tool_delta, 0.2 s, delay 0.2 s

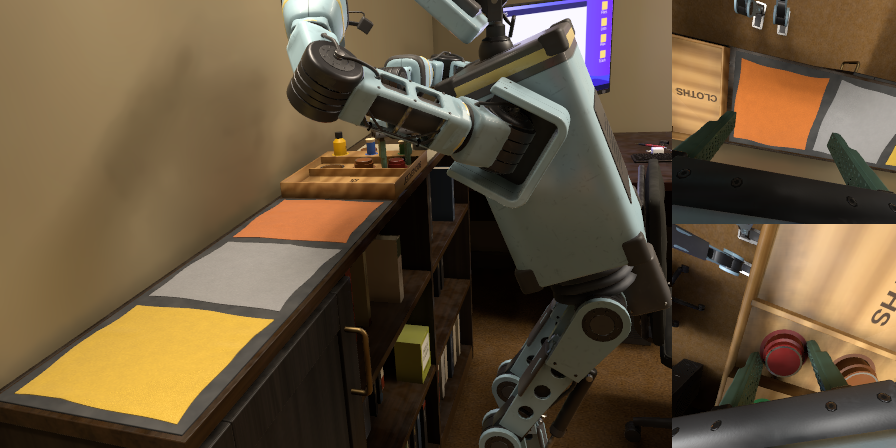R 119 396 1587, 1 100 1, -97 1 -23, 54. L -30 170 1247, 0 100 0, -37 0 -93, 110. Base. Camera 429, -3 33 94, 100 10 0

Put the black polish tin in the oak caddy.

R500500486500500500506 B500500500
